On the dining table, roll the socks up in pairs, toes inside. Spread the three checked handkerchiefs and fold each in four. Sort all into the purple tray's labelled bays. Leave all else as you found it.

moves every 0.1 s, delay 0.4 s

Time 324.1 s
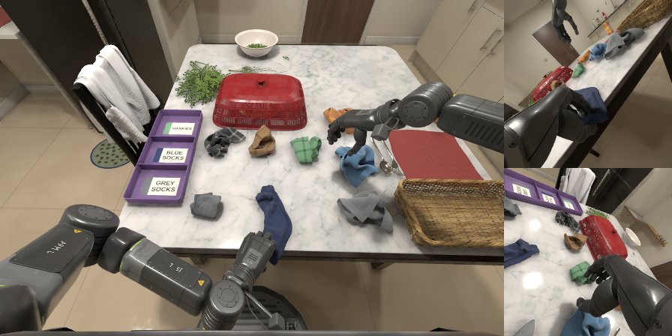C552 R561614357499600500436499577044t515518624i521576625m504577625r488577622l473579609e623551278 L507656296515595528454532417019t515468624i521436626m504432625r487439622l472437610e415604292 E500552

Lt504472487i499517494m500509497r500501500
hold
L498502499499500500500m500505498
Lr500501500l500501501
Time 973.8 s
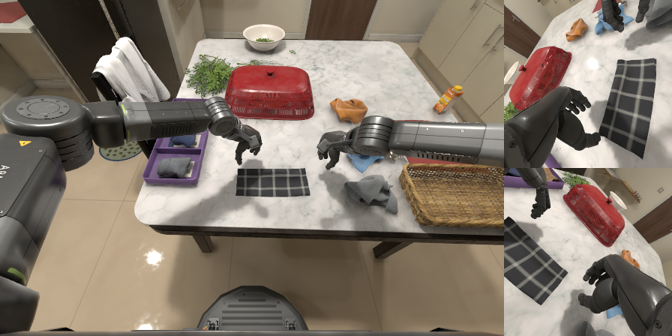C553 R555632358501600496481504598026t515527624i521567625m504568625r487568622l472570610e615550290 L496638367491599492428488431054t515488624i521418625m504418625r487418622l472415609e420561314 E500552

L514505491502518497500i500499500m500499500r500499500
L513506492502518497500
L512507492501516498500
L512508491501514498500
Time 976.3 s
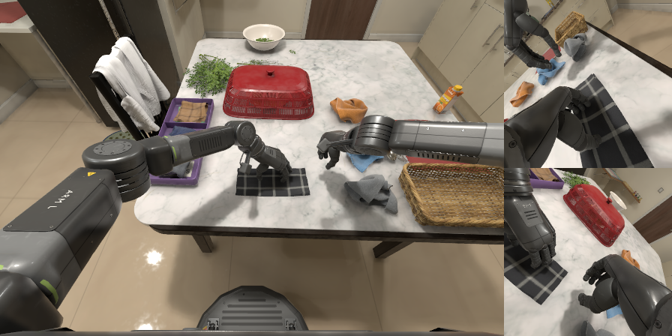C553 R555632358501600496481504598026t515527624i521567625m504568625r487568622l472570610e614550290 L515655357499600500400499501060t515491624i521416625m504416625r487416622l472413609e436581312 E500552

L498503499
Lm500498501
hold
Li500498500
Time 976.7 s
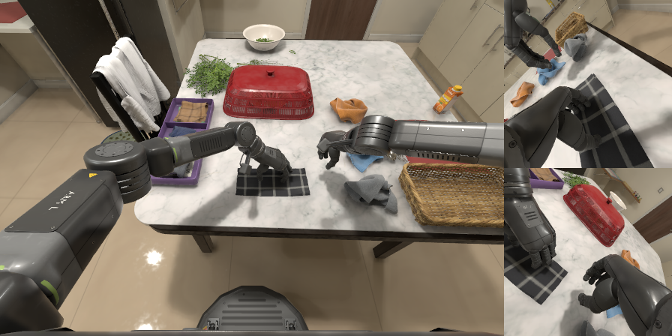C553 R555632358501600496481504598026t515527624i521567625m504568625r487568622l472570610e615550290 L515655357500600500400500501059t515491624i521417625m504417625r487416622l472413609e437581312 E500552

Lt500499500
Lm500497501
Lt501499500
L498503498500500500500i500499501
L498503498500500498500
L498503498500500498500
Li499498500r500501500
L499504498500500499500t500497500i500502499m500503500r500502500l501503500
L499503498
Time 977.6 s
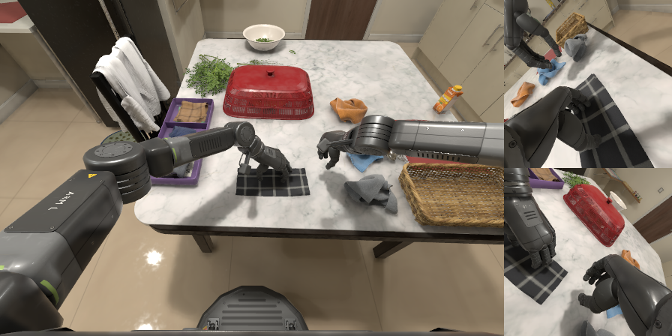C553 R555632358501600496481504598026t515527624i521567625m504568625r487568622l472570610e614550290 L515655357501600500400501501060t515491624i521416626m504416625r487416622l472413609e436582312 E500552

L498503498t500495500i500504499m500505499r500503500l500504500
Lt500493500m500502499r500505500l500505500
Lt501481498i500509500m500504499r500505500
L499503498499501498500t502469495i500515499m500507499r500504500l500503500
Lt503466492i500517498m500510499r500504500l500503500
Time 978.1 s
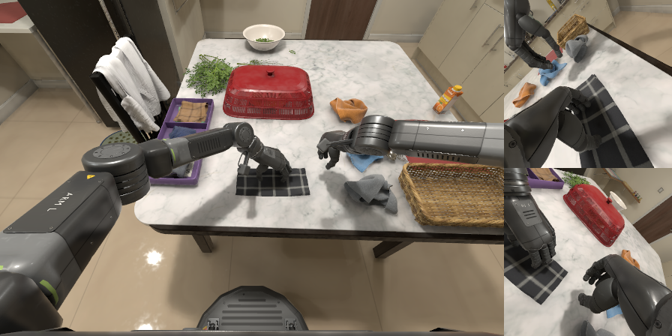C553 R555632358501600496481504598026t515527624i521567625m504568625r487568622l472570610e614550290 L515655357502600501400502501059t515491624i521417625m504417626r487417622l473416609e435582311 E500552

L499503498500500498500t502476493i500514497m500511498r500507500l500507500
Lt498519504i500493501m500499501r500501500l500501500
Lt498528507i500487502m500495502
L499499499i500485503m500493503r500497500
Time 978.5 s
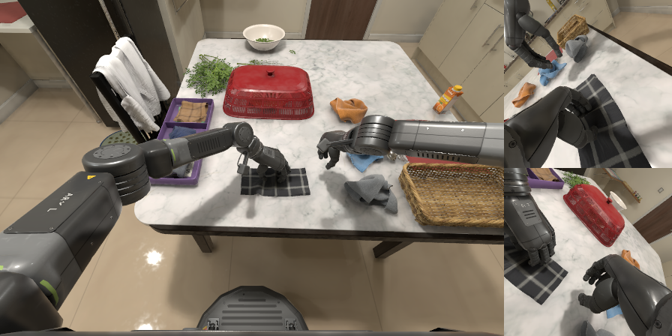C553 R555632358501600496481504598026t515527624i521567625m504568625r487568622l472570610e614550290 L515655357503600500400503501019t517463620i521431624m504426624r487423622l473421609e436583311 E500552

Lt499515502
Lt500512501i500501500m500499500
Lt500509501m500501499
Lt500508501
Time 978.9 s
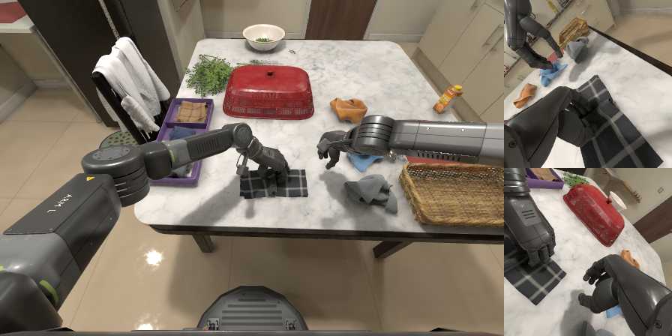C553 R555632358501600496481504598026t515527624i521567625m504568625r487568622l472570610e614550290 L515655357504600501400504501033t515473623i521425625m504426625r487425622l473423609e435583311 E500552

hold
Lt500505501i500501500
hold
hold
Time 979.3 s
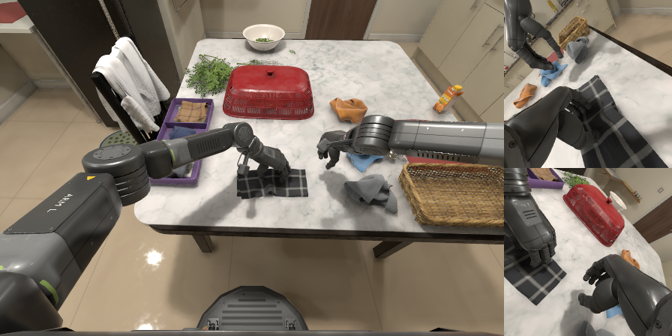C553 R555632358501600496481504598026t515527624i521567625m504568625r487568622l472570610e614550290 L515655357504600500400504501044t515483624i521424625m504424625r487424622l473422609e435583311 E500552

Lt500505501i500499500m500498500r500498500l500498500
hold
Lt500507500i500497500m500497500r500497500l500497500
hold
Lt501508500i500497500m500498500r500498500l500497500
Lt501507500m500498500r500498500
L496503498499500500500t501508500i500497500m500497500r500497500l500497500
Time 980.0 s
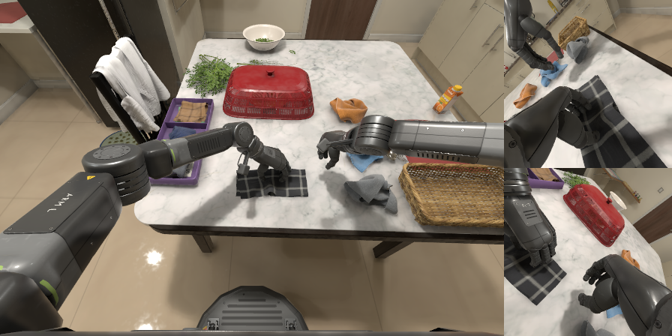C553 R555632358501600496481504598026t515527624i521567625m504568625r487568622l472570610e614550290 L515654357504600501400504501046t515484625i521424625m504423625r487423622l472421609e435583311 E500552

hold
L496504499500500500500t501507499i500497500m500497500r500497500l500497500
L497503499500500500500
L496503498t501507499i500497500m500497500r500497500l500497500
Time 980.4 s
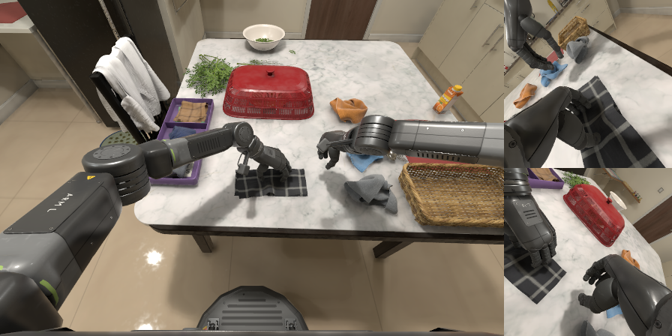C553 R555632358501600496481504598026t515527624i521567625m504568625r487568622l472570610e614550290 L515654357503600500400503501054t515489625i521420625m504420625r487419622l472417610e435583311 E500552

hold
L496503499t501504500
Lt501502501
Lt501500501i500501500r500502500l500502500
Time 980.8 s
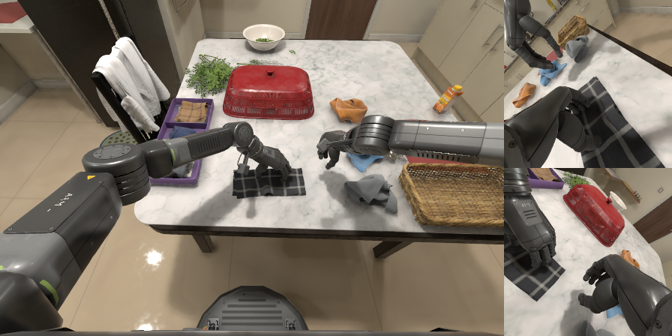C553 R555632358501600496481504598026t515527624i521567625m504568625r487568622l472570610e614550290 L515655357503600500400503501060t515493624i521417625m504417625r487417622l472414609e435582311 E500552

Lt500493501i500503500m500502500r500506500l500507500
Lt500489500i500506500m500503500
L498503498
L499503498500500500500m500503500r500503500l500502500
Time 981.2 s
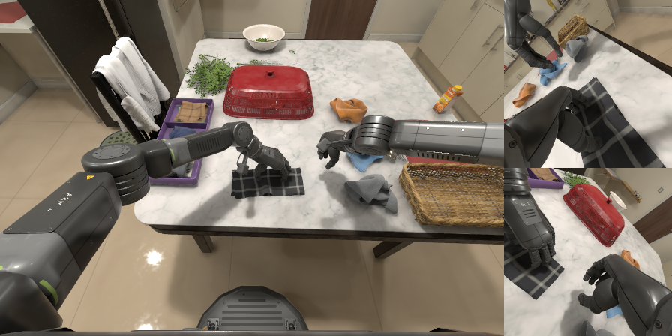C553 R555632358501600496481504598026t515527624i521567625m504568625r487568622l472570610e614550290 L514655357503600500400503501064t515495624i521416625m504415625r487415622l472412610e435583311 E500552

L500503498500500501500t500494500i500502500m500503500r500504500l500504500
L500503498500500501500m500503500r500504500l500504500
Lt500497500m500503500r500504500l500504500
Li500501500r500503500l500503500
